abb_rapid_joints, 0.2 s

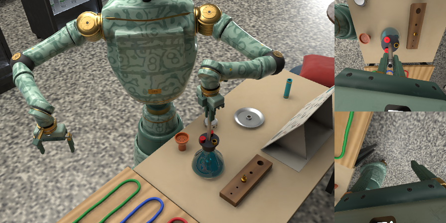R joints 51 68 -59 105 104 -101 64, 415 -390 213, 0 0 -100, 0 -100 0, 110. L joints 66 51 -61 125 128 -134 -121, 374 218 313, -1 1 -100, 86 50 0, 16. Torso joints 388. Base. Camera 1341 94 1213, -75 -3 -67, 1 100 -6
T_ROB_R: MoveAbsJ [50.7,68.1,-58.8,104.6,103.8,-100.9,64.2], vmax, fine, tool0;
T_ROB_R: g_MoveTo 110.0;
T_ROB_L: MoveAbsJ [65.6,50.6,-61.1,125.5,127.9,-133.7,-121.5], vmax, fine, tool0;
T_ROB_L: g_MoveTo 15.6;
Set_torso [387.8];
Set_base [0.0,0.0,0.0];

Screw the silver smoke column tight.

T_ROB_R: MoveAbsJ [50.7,68.1,-58.8,104.5,103.8,-100.9,64.1], vmax, fine, tool0;
T_ROB_L: MoveAbsJ [61.2,48.8,-55.9,125.5,129.9,-139.3,-146.3], vmax, fine, tool0;
T_ROB_L: g_MoveTo 9.6;
